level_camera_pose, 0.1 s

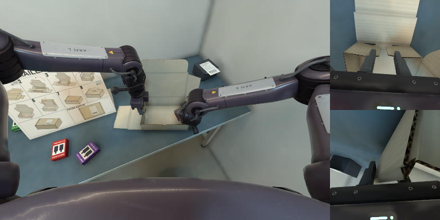R 107 572 404, 5 71 71, -88 36 -30, 38. L -116 542 373, 1 100 1, 2 -1 100, 38. Base. Head 0 56. Camera 1420, 0 83 56, 100 0 0
R527643351505571571412536470038 L471635343501600501502499600038 B500500500 E500500

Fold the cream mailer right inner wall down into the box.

R528643352507571571412537471000 L470640343499600499502501600044
